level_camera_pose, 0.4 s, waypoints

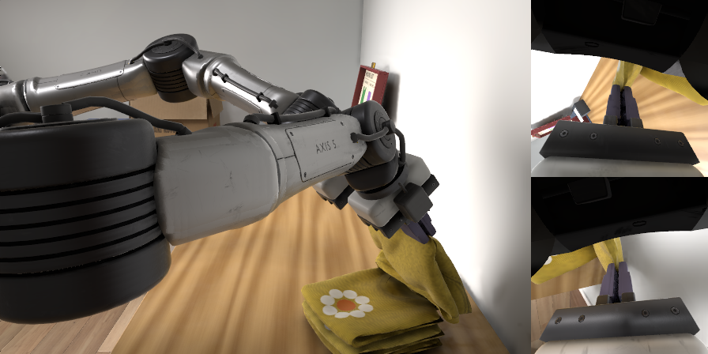R 202 239 511, 58 77 25, 71 -64 31, 4. L 159 240 608, 59 77 25, -70 64 -31, 4. Base. Camera 427, 0 31 95, 100 1 0
R551560378558577525571436531004 L540560402559577525430564469004 B500500500

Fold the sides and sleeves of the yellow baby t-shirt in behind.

R544563375563573528566431529000 L533563399563573527434569470000
